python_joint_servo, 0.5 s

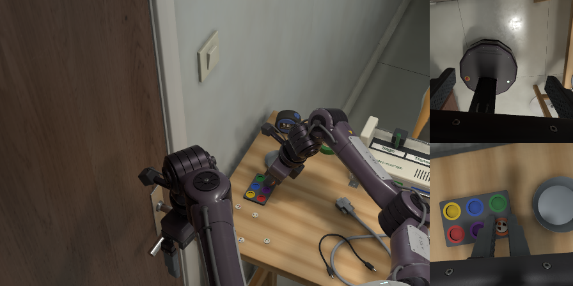R joints 47 59 -21 56 -77 -23 60, 591 -553 23, 42 4 -91, 9 -100 0, 14. L joints 165 -12 -138 76 -17 85 -154, 437 -81 386, 0 0 -100, 0 -100 0, 110. Torso joints 627. Camera -73 463 1439, 44 -53 -73, -79 -61 -4
right.servo_j([0.812, 1.030, -0.369, 0.973, -1.337, -0.406, 1.041])
right.gripper.move(0.014)
left.servo_j([2.888, -0.202, -2.408, 1.328, -0.297, 1.487, -2.682])
left.gripper.move(0.110)
torso.move(0.627)

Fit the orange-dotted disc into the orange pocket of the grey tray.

right.servo_j([0.838, 1.026, -0.375, 0.966, -1.363, -0.427, 1.066])
right.gripper.move(0.029)
